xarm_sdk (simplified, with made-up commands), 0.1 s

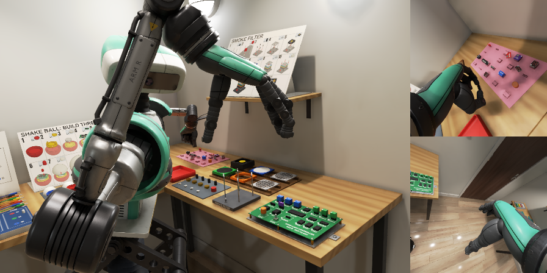R 298 -434 384, 0 -1 -100, 100 0 0, 96, tips 15 -12 123, 21 106 124, 4 106 125, -13 107 122, -28 104 102. L 215 636 97, -1 3 -100, 23 -97 -3, 7, tips 18 -31 107, 18 -61 108, 7 -45 64, -10 -42 58, -21 -41 52. Base. Camera 216 -901 486, 4 98 -21, 99 -6 -9
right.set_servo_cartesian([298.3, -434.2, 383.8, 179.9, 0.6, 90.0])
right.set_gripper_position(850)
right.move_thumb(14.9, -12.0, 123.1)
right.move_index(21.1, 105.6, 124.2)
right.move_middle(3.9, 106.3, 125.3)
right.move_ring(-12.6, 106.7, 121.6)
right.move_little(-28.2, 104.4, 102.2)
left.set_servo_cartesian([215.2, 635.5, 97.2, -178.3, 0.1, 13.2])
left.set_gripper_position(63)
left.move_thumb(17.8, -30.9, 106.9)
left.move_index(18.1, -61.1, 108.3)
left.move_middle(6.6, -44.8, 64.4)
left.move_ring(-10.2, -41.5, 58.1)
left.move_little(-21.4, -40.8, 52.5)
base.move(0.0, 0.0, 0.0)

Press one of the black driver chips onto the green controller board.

right.set_servo_cartesian([299.0, -434.1, 383.8, 179.9, 0.6, 90.0])
left.set_servo_cartesian([258.4, 587.8, 96.0, -179.2, 0.3, 5.0])
left.set_gripper_position(0)
left.move_thumb(17.6, -33.8, 105.0)
left.move_index(18.7, -56.9, 106.4)
left.move_middle(6.6, -44.8, 64.3)
left.move_ring(-9.5, -41.1, 58.6)
left.move_little(-20.9, -40.8, 52.4)
base.move(0.1, 0.0, 0.0)
